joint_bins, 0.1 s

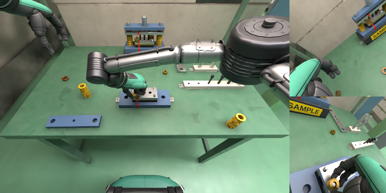R joints 99 2 -103 90 68 -107 140, 455 42 73, 0 -1 -100, 60 -80 1, 13, tips 13 32 123, 26 63 126, 4 57 123, -11 43 56, -22 42 51. L joints 96 71 -67 113 -106 82 -140, 516 286 261, -1 1 -100, -100 0 1, 71, tips 15 -4 124, 24 -89 125, 6 -89 125, -10 -40 66, -21 -39 59. Torso joints 237. Base. Head 0 44. Camera 136 -1 462, 62 0 -79, 0 -100 0

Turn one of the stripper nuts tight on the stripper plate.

129 129 128 130 127 130 125 0 124 120 132 129 134 130 128 131 129 128 128 128 128 128 128 128 128 128 128 128 128 128 187 128 128 128 128 128 128 128 128 128 128 128 128 128 128 128 128 128 128 128 128 128
